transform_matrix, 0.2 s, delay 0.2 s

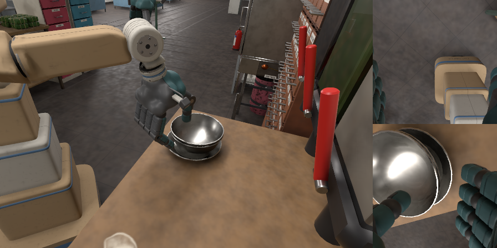R 534 -473 124, 31 8 -95, -92 -22 -32, 69, tips 0 -49 180, 43 46 183, 14 46 183, -14 46 183, -43 46 183. L 653 241 225, 0 0 -100, 0 -100 0, 156, tips 0 97 180, 43 -93 183, 14 -93 183, -14 -93 183, -43 -93 183. Camera 331 -955 497, 37 73 -57, 91 -42 6
right matrix: 0.232 -0.921 0.314 0.534 -0.973 -0.219 0.076 -0.473 -0.001 -0.323 -0.946 0.124; gripper: 0.069; thumb: 0.000 -0.049 0.180; index: 0.043 0.046 0.183; middle: 0.014 0.046 0.183; ring: -0.014 0.046 0.183; little: -0.043 0.046 0.183
left matrix: 1.000 0.000 -0.003 0.653 0.000 -1.000 0.002 0.241 -0.003 -0.002 -1.000 0.225; gripper: 0.156; thumb: 0.000 0.097 0.180; index: 0.043 -0.093 0.183; middle: 0.014 -0.093 0.183; ring: -0.014 -0.093 0.183; little: -0.043 -0.093 0.183

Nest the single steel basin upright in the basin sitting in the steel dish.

right matrix: 0.234 -0.921 0.311 0.513 -0.972 -0.220 0.080 -0.479 -0.005 -0.321 -0.947 0.199; gripper: 0.070; thumb: 0.000 -0.050 0.180
left matrix: 1.000 0.000 -0.001 0.653 0.000 -1.000 0.001 0.241 -0.001 -0.001 -1.000 0.225
